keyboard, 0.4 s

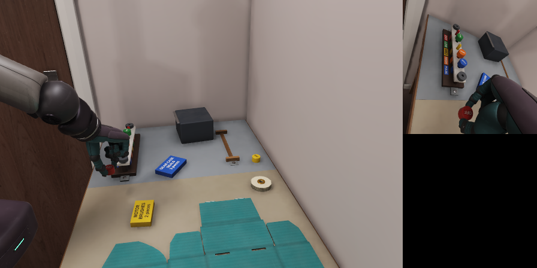R -233 397 620, 0 100 -1, 40 1 91, 9, tips 15 29 124, 16 63 125, 7 44 66, -9 41 58, -21 40 53. Base. Camera 483, -1 45 89, 100 3 0

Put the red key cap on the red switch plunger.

> a6 r14 w93 e9 x9 middle 0 1 -3 ring -1 1 0 little -1 2 -3
